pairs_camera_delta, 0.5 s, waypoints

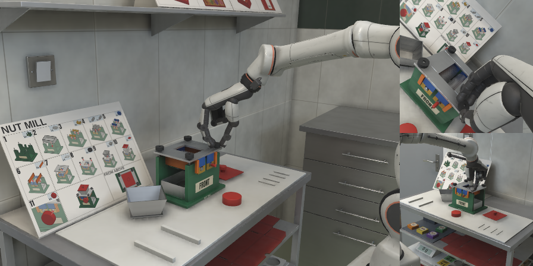R 55 26 1243, -6 96 27, -94 -15 31, 11, tips 13 52 175, 35 82 177, 9 87 178, -14 58 81, -31 59 74. Base. Camera 530, 2 -96 -27

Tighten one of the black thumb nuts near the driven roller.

position x=+0 y=-2 z=+1 rotation rx=+0.1 ry=+5.3 rz=+1.2 grip=-11 thumb thumb_x=+20 thumb_y=+35 thumb_z=-15 index index_x=-5 index_y=-17 index_z=-7 middle middle_x=-1 middle_y=-21 middle_z=-10 ring ring_x=+0 ring_y=+2 ring_z=-2 little little_x=+0 little_y=+0 little_z=-2
